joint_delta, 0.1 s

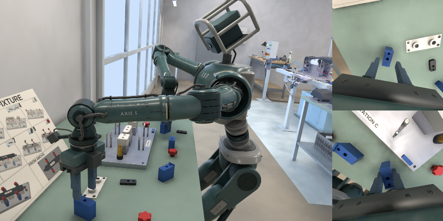R joints 110 14 -108 126 -81 68 51, 274 -12 65, 0 0 -100, 83 -56 0, 25. L joints 111 71 -120 64 100 -84 -34, 453 586 80, 0 0 -100, -41 -91 0, 44. Torso joints 357. Base. Camera 233 1179 482, 4 -96 -28, -100 -6 7

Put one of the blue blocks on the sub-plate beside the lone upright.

R541506548448584543550475 L499499500499501500499500 B500500500
